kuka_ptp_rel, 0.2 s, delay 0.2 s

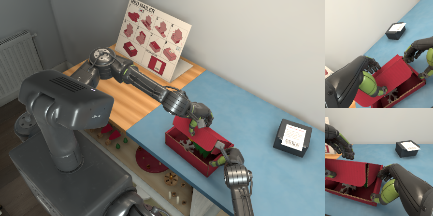R joints 33 55 -41 117 53 -51 70, 487 -156 945, 5 65 -76, 99 -12 -4, 53, tips 16 13 124, 21 81 125, 4 81 126, -12 82 121, -28 83 109. L joints 98 14 -98 100 57 -75 84, 506 -48 1016, 5 -2 -100, -99 16 -5, 55, tips 15 -11 124, 21 -81 125, 4 -81 125, -13 -81 121, -28 -83 109. Torso joints 438. Base. Camera -141 -454 1893, 51 47 -72, 68 -74 0

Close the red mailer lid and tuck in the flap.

R: GRIP(51.3)
L: PTP_REL {A1 -0.90, A2 -0.17, A3 -0.51, A4 -0.06, A5 -1.10, A6 0.33, A7 0.54}
L: GRIP(39.4)
